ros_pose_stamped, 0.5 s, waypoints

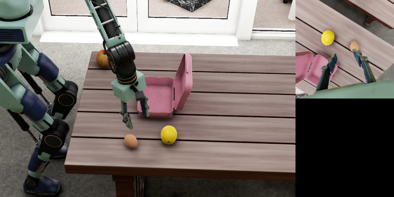R 527 -366 110, 14 3 -99, -69 -71 -13, 63. Camera 622 -1416 1155, -4 74 -67, 100 5 -1
pose: {position: {x: 0.5271, y: -0.3658, z: 0.1101}, orientation: {x: -0.922, y: 0.379, z: -0.061, w: 0.043}}
gripper: {position: 0.0633}

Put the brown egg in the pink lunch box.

pose: {position: {x: 0.5083, y: -0.3971, z: 0.0991}, orientation: {x: -0.907, y: 0.422, z: 0.002, w: 0.001}}
gripper: {position: 0.0700}
